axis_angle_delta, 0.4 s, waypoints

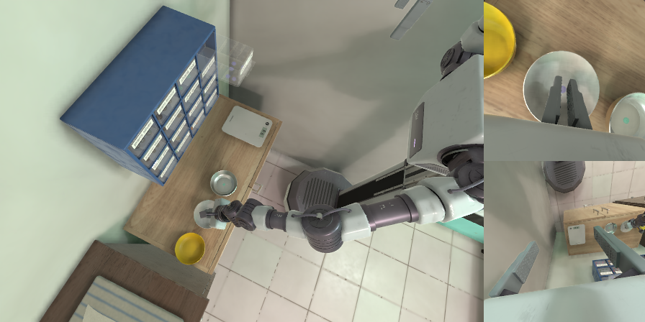R 367 -92 1454, 0 0 -100, 0 100 0, 104. L 707 436 827, 56 9 -82, 16 -99 0, 12. Camera 576 525 1808, 6 -35 -93, -94 -33 6

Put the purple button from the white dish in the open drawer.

right position: 0.0 0.0 0.0; rotation: 0.58 -0.81 0.02 0.1
left position: -2.3 -0.6 6.1; rotation: -0.53 0.62 -0.57 0.1; gripper: 0.8
